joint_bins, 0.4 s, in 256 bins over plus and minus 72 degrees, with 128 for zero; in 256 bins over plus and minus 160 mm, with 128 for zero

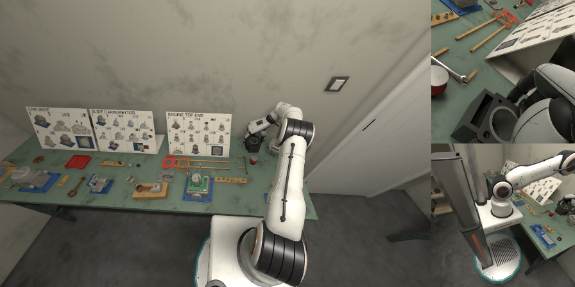R joints 16 64 54 6 95 -152, 715 -72 855, -1 0 -100, -8 100 0, 64, tips 22 9 177, 21 123 178, 9 64 89, -14 60 80, -31 60 72. Torso joints 571. Base. Head 3 49. Camera 22 160 1634, 65 3 -76, 5 -100 0

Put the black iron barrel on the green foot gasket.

128 126 128 127 130 128 91 128 128 128 128 128 128 128 128 128 128 128 128 128 128 128 128 128 128 128 128 128
